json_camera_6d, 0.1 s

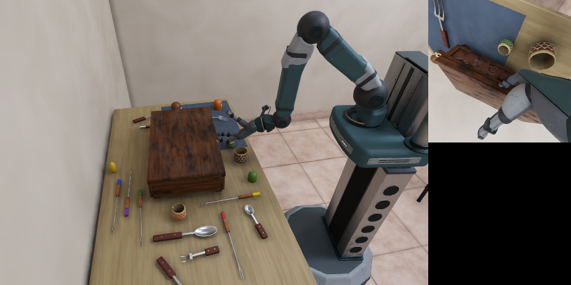R 42 -74 1183, -95 -32 -2, -28 81 51, 96, tips 15 -12 123, 21 101 126, 5 112 125. Base. Camera 842, 0 -78 -63
{"arm": {"position": [0.042, -0.074, 1.183], "rotation": [0.141, -0.489, 0.860, -0.285, 0.812, 0.509], "gripper": 0.096, "thumb": [0.015, -0.012, 0.123], "index": [0.021, 0.101, 0.126], "middle": [0.005, 0.112, 0.125]}, "base": [0.000, 0.000, 0.000]}

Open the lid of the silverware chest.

{"arm": {"position": [0.046, -0.082, 1.175], "rotation": [0.108, -0.485, 0.868, -0.469, 0.745, 0.475], "gripper": 0.096, "thumb": [0.015, -0.012, 0.123], "index": [0.021, 0.106, 0.124], "middle": [0.002, 0.106, 0.126]}, "base": [0.000, 0.000, 0.000]}
